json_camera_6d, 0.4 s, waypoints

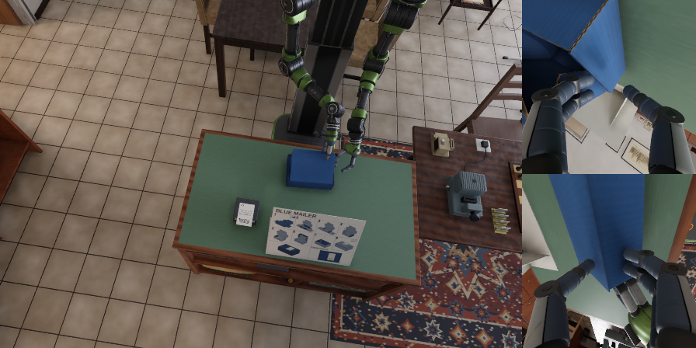R 340 -107 1876, -7 70 71, 9 -71 70, 39, tips 0 -28 146, 12 28 146, -12 27 147. L 419 -38 1937, -58 80 16, 80 52 31, 39, tips 0 28 145, 12 -28 147, -12 -28 146. Base. Camera 1797, 5 -42 -90
{"right": {"position": [0.340, -0.107, 1.876], "rotation": [-0.993, -0.116, 0.011, 0.090, -0.708, 0.700], "gripper": 0.039, "thumb": [0.000, -0.028, 0.146], "index": [0.012, 0.028, 0.146], "middle": [-0.012, 0.027, 0.147]}, "left": {"position": [0.419, -0.038, 1.937], "rotation": [-0.158, -0.308, 0.938, 0.798, 0.519, 0.305], "gripper": 0.039, "thumb": [0.000, 0.028, 0.145], "index": [0.012, -0.028, 0.147], "middle": [-0.012, -0.028, 0.146]}, "base": [0.000, 0.000, 0.000]}

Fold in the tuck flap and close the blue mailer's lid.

{"right": {"position": [0.338, -0.105, 1.880], "rotation": [-0.994, -0.109, 0.012, 0.079, -0.631, 0.772], "gripper": 0.038, "thumb": [0.000, -0.028, 0.146], "index": [0.012, 0.028, 0.146], "middle": [-0.012, 0.026, 0.147]}, "left": {"position": [0.419, -0.036, 1.946], "rotation": [-0.141, -0.314, 0.939, 0.812, 0.505, 0.291], "gripper": 0.036, "thumb": [0.000, 0.028, 0.145], "index": [0.012, -0.021, 0.147], "middle": [-0.012, -0.028, 0.146]}, "base": [0.000, 0.000, 0.000]}
